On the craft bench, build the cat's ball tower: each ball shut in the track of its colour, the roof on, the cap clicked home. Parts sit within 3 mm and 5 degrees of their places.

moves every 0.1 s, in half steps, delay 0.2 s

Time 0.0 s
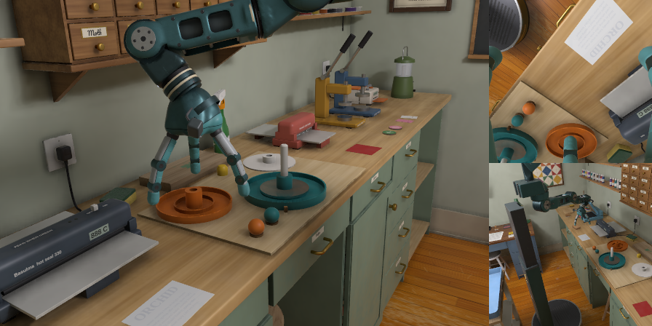C519 R480572429500600500406500535148t500416653i573542653m427542653e526493441

hold
R501504497500502500500t500506500i495497500m505497500
R502512495500506500500t500512500i490494500m510494500
R504528488499514498500t500511500i490494500m510494500
R507544480501522497500t500509500i491495500m509495500
R511558476501530497500t500506500i491495500m509495500
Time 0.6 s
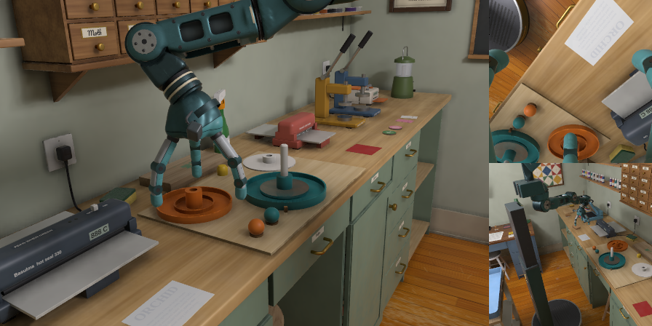C519 R481573429500600500407500538134t500425653i565538653m435538653e526494441

R513564473501534497500t500505500i491495500m509495500e520574496
R517566473501536497500t500505500i491495500m509495500e536612498
R521564474500534500500t500507500i491495500m509495500e547618498
R527556476500534500500t500508500i490494500m510494500
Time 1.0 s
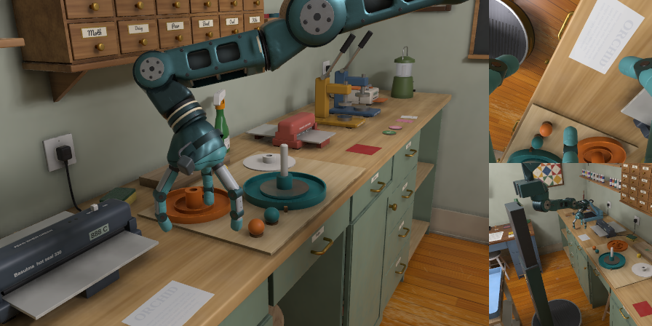C519 R483586423503600501418502557112t500433653i554531653m446531653e529506440

R536554478500536500500t500508500i490494500m510494500
R549548482501536502500t500508500i490494500m510494500
R560542483499536503500t500508500i490494500m510494500
R573532489499536503500t500508500i490494500m510494500
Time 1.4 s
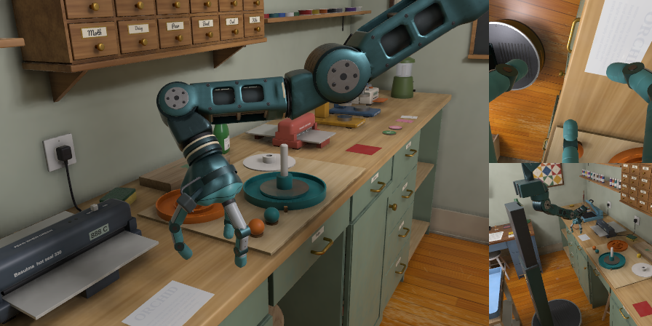C519 R490598418503600501436502576088t500443653i543525653m457525653e539528439

R586524492500536504500t500509500i495497500m505497500
R596516497500536504500t500512500i496498500m504498500
R601508499501534502500t500512500
R596504501500530500500t500508498i487493496m513493496
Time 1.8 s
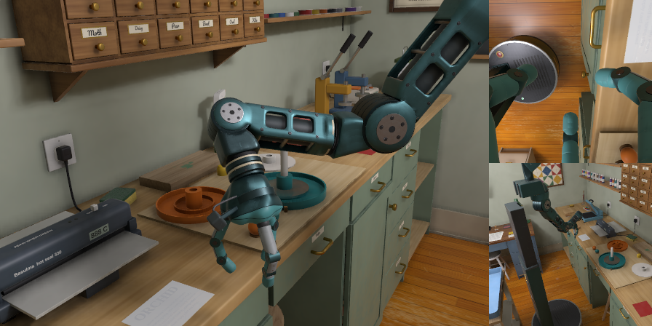C519 R506604416501600500458500591066t500454653i533519653m467519653e560551441

R581502503500526500500t500502500i499499500m501499500
R558500504500520500500t500501500i502501500m498501500
R538500502500512500500
R520500500500506500500
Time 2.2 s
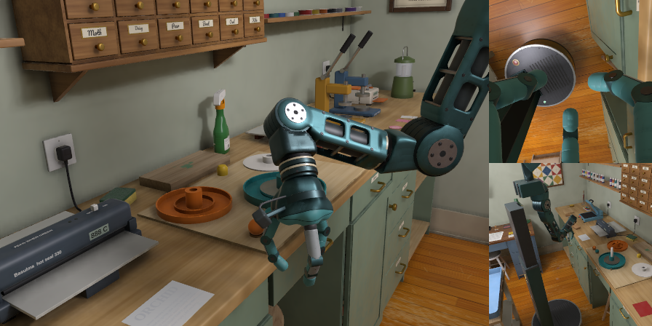C519 R525605416500600500478500597051t500463652i527516652m473516652e582563443

hold
hold
R498500501
hold
B500500497
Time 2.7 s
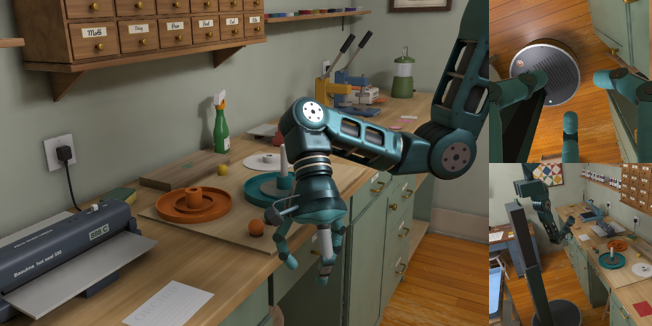C519 R529605416500600500482500598056t500464653i531518652m469518652e588565444

B500500489
B500500477
R501500502 B500500465
B500500454
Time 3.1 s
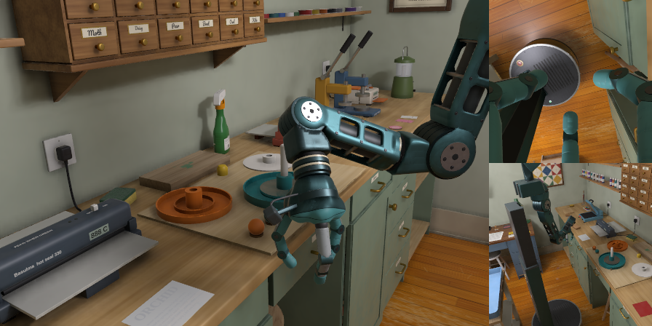C519 R528605419500600500484500599056t500464653i531518652m469518652e588565445

B500500444
R499500503 B500500436
B500500429
B500500424
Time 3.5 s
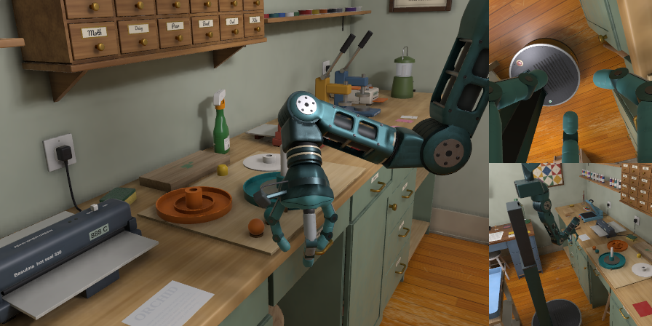C519 R526605433500600500497500600056t500464653i531518652m469518652e589565450

B500500420
B500500418
B500500419
B500500421
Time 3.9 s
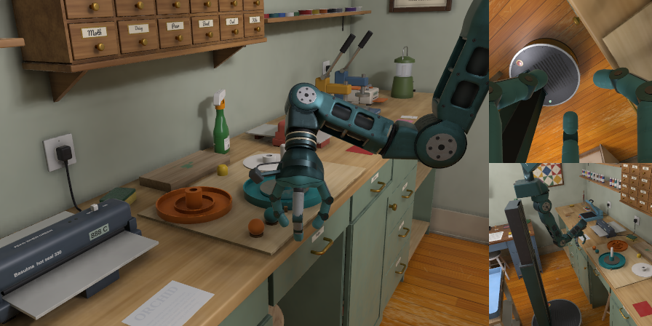C519 R527605456500600500520500598056t500464653i531518652m469518652e592565458

B500500426
B500500432
B500500440
B500500449
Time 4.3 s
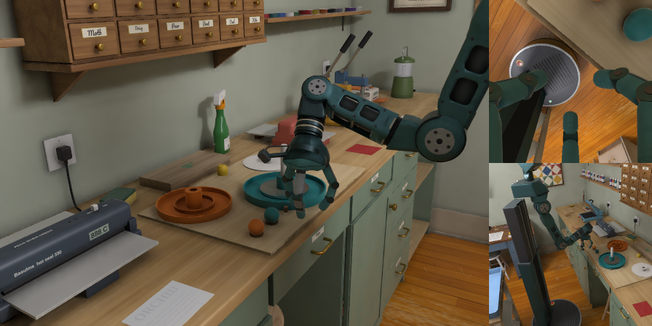C519 R534605482500600500543500590056t500464653i531518652m469518652e598565468

B500500459
B500500470
R499500498 B500500482
R498500496 B502500496
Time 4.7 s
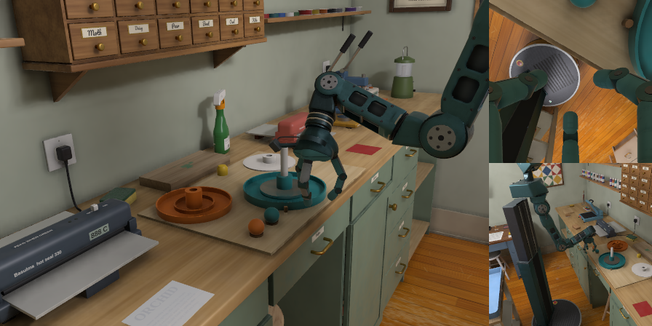C519 R540605493500600500554500584056t500464653i531518652m469518652e602565472

B510500513
B524501532
B538502550
B547503559
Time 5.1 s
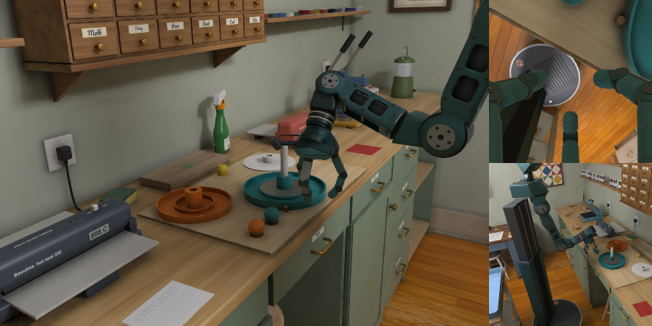C519 R539605493500600500554500584056t500464653i531518652m469518652e602565473

R492504508 B550503561
B546502556
B537502546
B522501529
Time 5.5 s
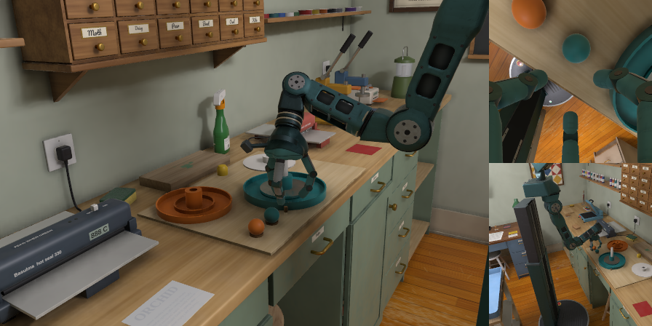C519 R520605495500600500538500592056t500464653i531518652m469518652e588565483

R508496492
R507496497
hold
R503500501
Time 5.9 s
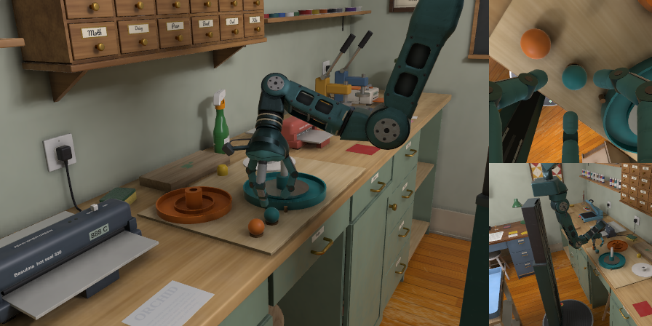C519 R513605494500600500532500595056t500464653i531518652m469518652e579565489

hold
hold
hold
hold
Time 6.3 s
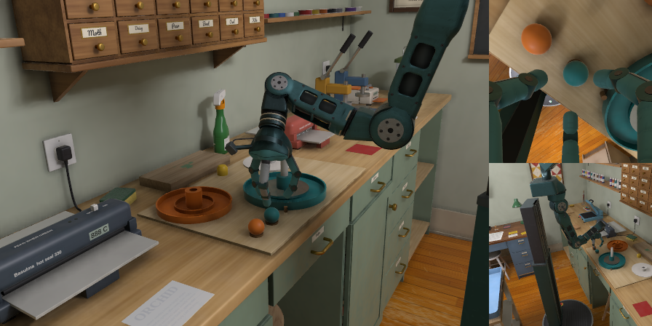C519 R514605494500600500532500595056t500464653i531518652m469518652e579565489

hold
hold
R500506504
R499514509
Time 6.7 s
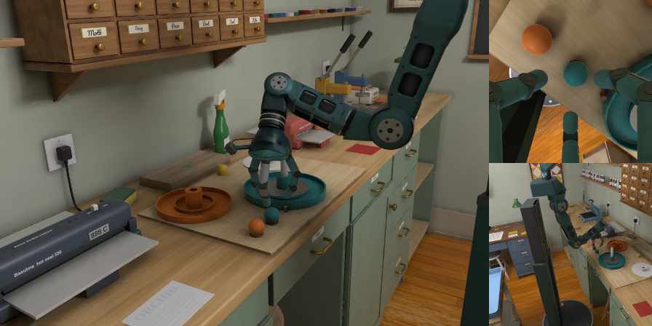C519 R514605494500600500532500595056t500464653i531518652m469518652e579565489

R500528511
R501540508
R502544504
R503540501t500503500i498499500m502499500
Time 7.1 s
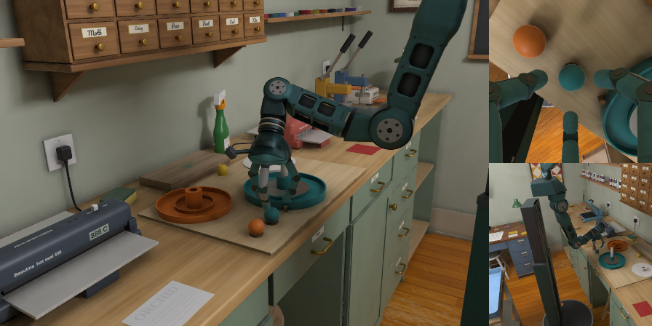C519 R514609496500600500532500595056t500464653i531518652m469518652e580565489

R500530500t500509500i493496500m507496500
R500518500t500512500i490494500m510494500
R500508500t500512500i490494500m510494500
Rt500502499i497498499m503498499
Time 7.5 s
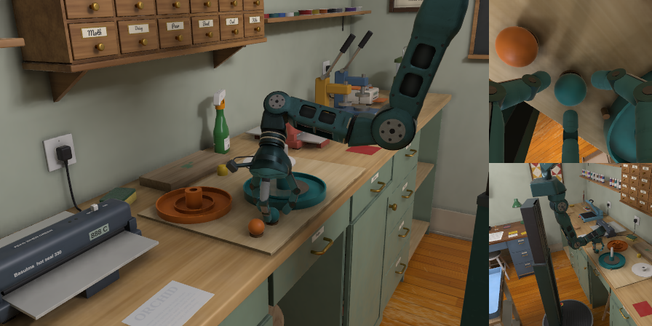C519 R514617496500600500532500595047t500469653i528516652m472516652e581565489

Rt500505498i494496497m506496497
Rt500509496i489494495m511494495
R500498500t500511496i487493495m513493495
R500490500i488493495m512493495
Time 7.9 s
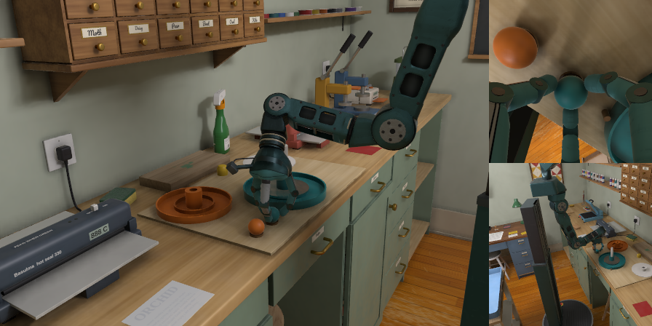C519 R514617496500600500532500595034t500476652i522513652m478513652e581565489

R501480502500502500500
R498472512500506500500
R497468525500510500500
R495470550500516500500
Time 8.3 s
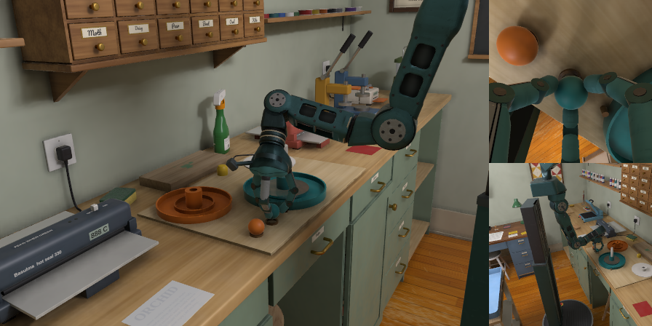C519 R514614497500600500533500594032t500477652i522512652m479512652e581565489

R493476572499520498500
R493480586499524498500
R494484585500526500500
R495492571502522499500
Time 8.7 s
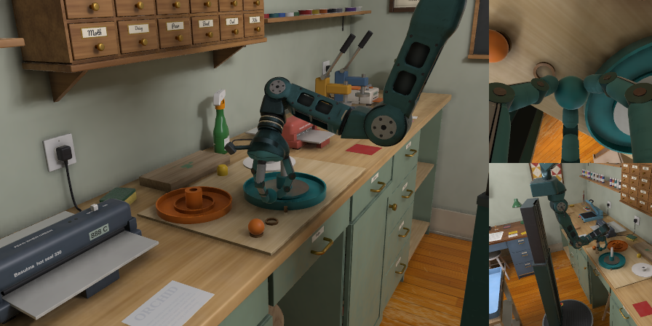C519 R513608510500600499546500589032t500477652i522512652m479512652e577563494

R495500554502516499500
R498508531
R498512516501504502500
R500510504
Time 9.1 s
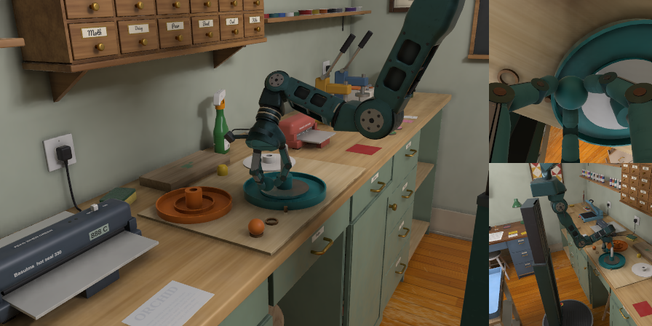C519 R512608522501600500556500583032t500477652i522512652m479512652e575562499

R500506500500502500500
hold
hold
R499504498
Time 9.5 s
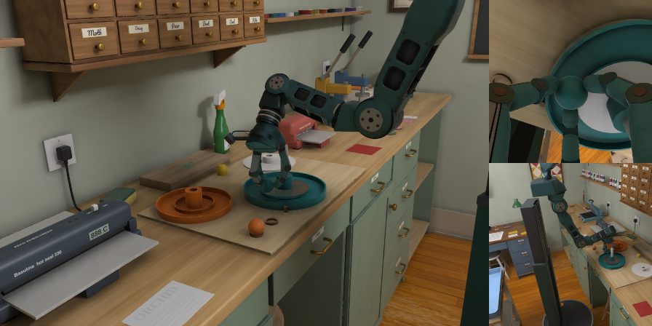C519 R512610523500600500558500582032t500477652i522512652m479512652e575562499

R499510498
R499518498
R499524498
R500522500
